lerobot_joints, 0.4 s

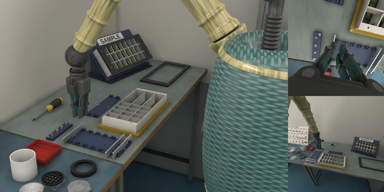R joints 142 7 0 112 -10 -30 -68, 686 -263 95, -1 0 -100, -96 30 1, 13. Torso joints 593. Base. Camera 185 1008 790, 17 -89 -42, -98 -20 2
{"j1.pos": 141.9, "j2.pos": 6.5, "j3.pos": 0.1, "j4.pos": 112.2, "j5.pos": -10.4, "j6.pos": -30.3, "j7.pos": -67.7, "grip.pos": 12, "t1.pos": 592.8, "forward.pos": 0.0, "left.pos": 0.0, "turn_left.pos": 0.0}

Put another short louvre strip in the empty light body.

{"j1.pos": 138.7, "j2.pos": 6.8, "j3.pos": 1.6, "j4.pos": 110.7, "j5.pos": -12.7, "j6.pos": -28.4, "j7.pos": -69.4, "grip.pos": 12, "t1.pos": 591.5, "forward.pos": 0.0, "left.pos": 0.0, "turn_left.pos": 0.0}
